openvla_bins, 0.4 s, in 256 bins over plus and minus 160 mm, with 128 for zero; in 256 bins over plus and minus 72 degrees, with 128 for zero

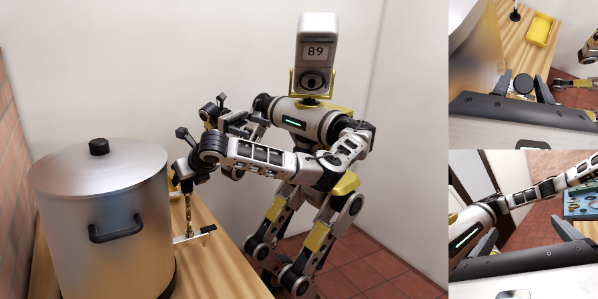R 105 -70 1056, 77 31 -56, -64 36 -68, 110. L -110 81 884, -41 42 81, 81 -23 53, 46. Base. Camera 702, 0 -92 -40

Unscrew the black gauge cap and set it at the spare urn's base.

128 128 128 128 128 128 255 126 128 126 128 114 121 51 128 128 128
